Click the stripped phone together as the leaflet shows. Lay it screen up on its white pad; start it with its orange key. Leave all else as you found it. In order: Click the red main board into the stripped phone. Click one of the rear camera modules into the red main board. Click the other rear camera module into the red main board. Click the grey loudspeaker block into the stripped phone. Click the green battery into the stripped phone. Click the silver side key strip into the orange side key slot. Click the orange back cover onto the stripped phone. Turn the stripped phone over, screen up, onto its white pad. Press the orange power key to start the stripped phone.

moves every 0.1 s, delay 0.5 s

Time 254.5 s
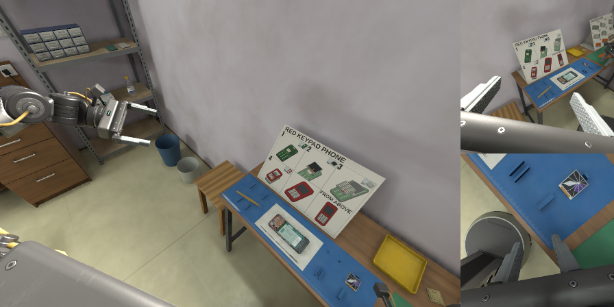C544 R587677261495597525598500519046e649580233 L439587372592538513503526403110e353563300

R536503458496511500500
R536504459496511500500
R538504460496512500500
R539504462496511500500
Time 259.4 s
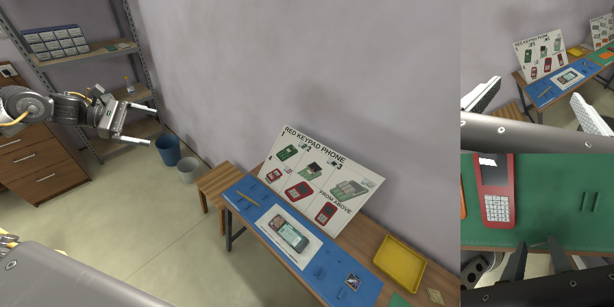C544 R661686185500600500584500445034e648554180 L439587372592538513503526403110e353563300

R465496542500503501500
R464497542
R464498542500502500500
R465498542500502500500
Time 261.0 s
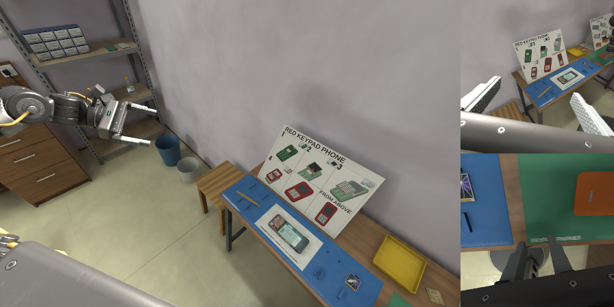C544 R605678253500600500576500435034e651579223 L439588372592538513503526403110e353563300

R464503542500503500500e466499553
R466503542e465500547
R465504542500502500500
R465504541500503500500
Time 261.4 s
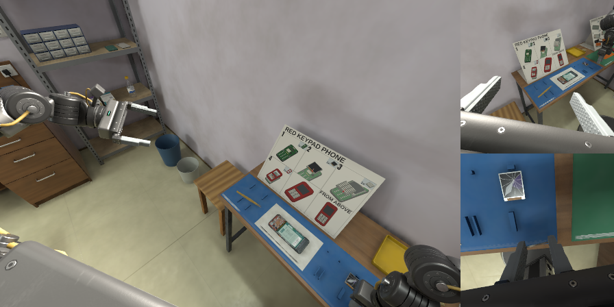C544 R590679272500600500573500432034e642587248 L439587372592538513503526403110e353563300

R465505541
R465505541501502500500
R464505542501502500500
R464505542500503500500
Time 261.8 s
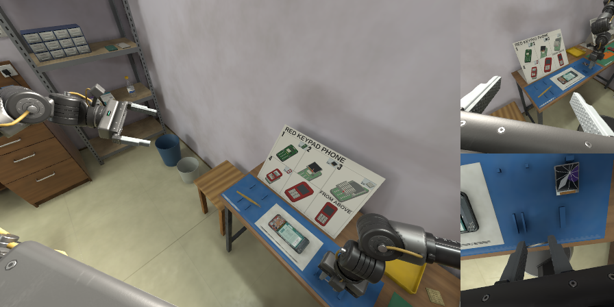C544 R575680290500600500571500430034e628588271 L439588372592538513503526403110e353563300

R465505541
R469505536501502500500
R474504531501502500500
R482503522
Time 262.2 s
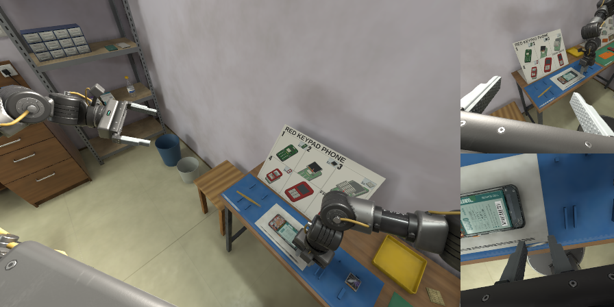C544 R561682308500600500569500427034e611590285 L439587372592538513503526403110e353563300

R489502514
R495501507
hold
hold
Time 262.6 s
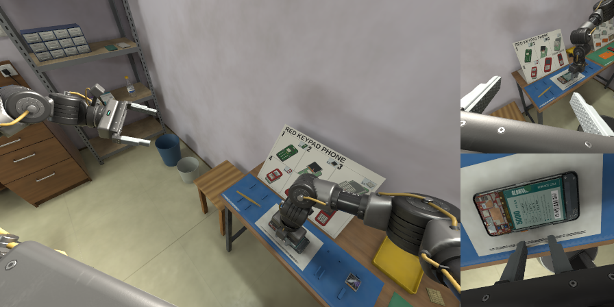C544 R546685325500600499566499425034e592591295 L439587372592538513503526403110e353563300

hold
hold
R500503500
R500507500
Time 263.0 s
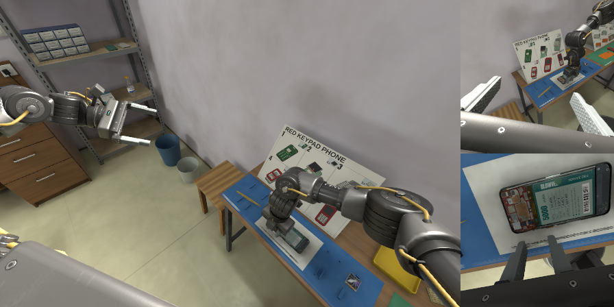C544 R540686332500600499565499424034e583591298 L439587372592538513503526403110e353563300

R500510501
R499512501
R499510501
R499507500
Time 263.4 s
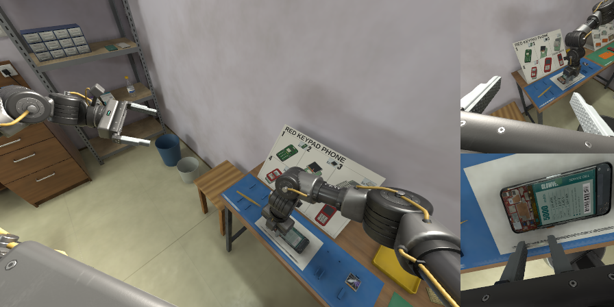C544 R540686332500600500565500424034e583591298 L439587372592538513503526403110e353563300

R500504500
R500503500
hold
R501501500500500500507
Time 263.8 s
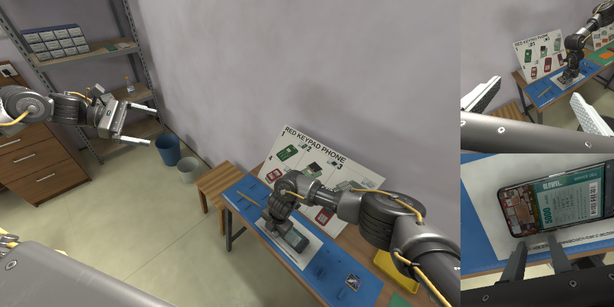C544 R540691333500600500565500424034e581594298 L439587372592538513503526403110e353563300

hold
hold
R500501500
hold
